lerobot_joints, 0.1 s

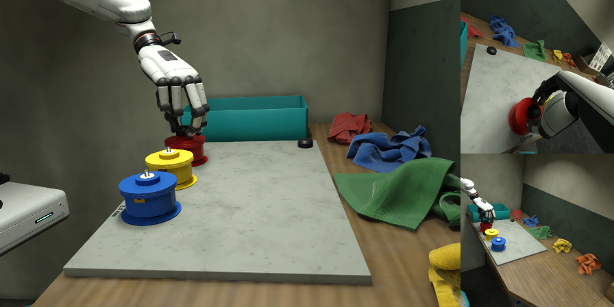R joints -53 2 113 -61 73 73, 452 323 901, 0 -1 -100, 93 -36 0, 48, tips 21 31 176, 34 101 178, 9 101 178, -14 57 94, -30 56 84. Torso joints 355. Base. Camera 898 -397 1095, -40 87 -30, 92 40 -5
{"j1.pos": -53.4, "j2.pos": 1.5, "j3.pos": 113.1, "j4.pos": -61.5, "j5.pos": 72.7, "j6.pos": 73.0, "grip.pos": 35, "thumb_x.pos": 21.2, "thumb_y.pos": 31.4, "thumb_z.pos": 176.5, "index_x.pos": 33.8, "index_y.pos": 100.7, "index_z.pos": 177.6, "middle_x.pos": 9.1, "middle_y.pos": 101.3, "middle_z.pos": 178.0, "ring_x.pos": -13.9, "ring_y.pos": 57.0, "ring_z.pos": 93.7, "little_x.pos": -30.5, "little_y.pos": 55.7, "little_z.pos": 84.4, "t1.pos": 355.5, "forward.pos": 0.0, "left.pos": 0.0, "turn_left.pos": 0.0}

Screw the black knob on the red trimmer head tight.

{"j1.pos": -50.0, "j2.pos": -4.8, "j3.pos": 119.8, "j4.pos": -54.6, "j5.pos": 55.1, "j6.pos": 60.0, "grip.pos": 29, "thumb_x.pos": 21.2, "thumb_y.pos": 36.4, "thumb_z.pos": 176.5, "index_x.pos": 33.8, "index_y.pos": 97.5, "index_z.pos": 177.6, "middle_x.pos": 9.1, "middle_y.pos": 96.3, "middle_z.pos": 178.0, "ring_x.pos": -14.0, "ring_y.pos": 56.9, "ring_z.pos": 93.8, "little_x.pos": -30.2, "little_y.pos": 55.7, "little_z.pos": 84.5, "t1.pos": 355.4, "forward.pos": 0.0, "left.pos": 0.1, "turn_left.pos": 0.0}
